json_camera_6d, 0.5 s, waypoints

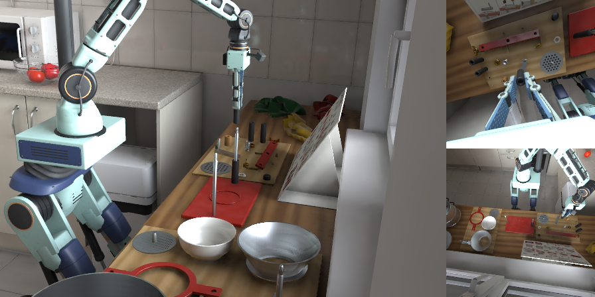R 49 -160 1773, -2 93 36, -25 34 -91, 21. Base. Camera 663, 3 -94 -34
{"arm": {"position": [0.049, -0.160, 1.773], "rotation": [0.968, 0.108, -0.227, -0.251, 0.342, -0.906], "gripper": 0.021}, "base": [0.000, 0.000, 0.000]}

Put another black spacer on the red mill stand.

{"arm": {"position": [0.029, -0.174, 1.576], "rotation": [0.966, 0.112, -0.234, -0.258, 0.332, -0.907], "gripper": 0.011}, "base": [0.000, 0.000, 0.000]}
